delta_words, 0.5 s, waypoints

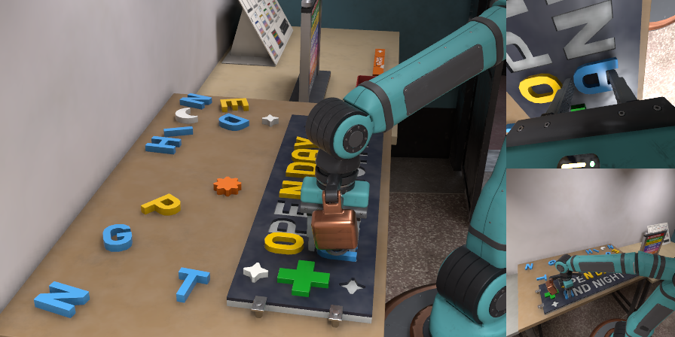R 135 687 1007, 0 100 0, 98 0 -18, 59. Base. Camera 718, 0 47 88, 100 0 0

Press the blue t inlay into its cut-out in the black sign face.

R left 21 up 35 near 7 cw 8 open 25 B500500500
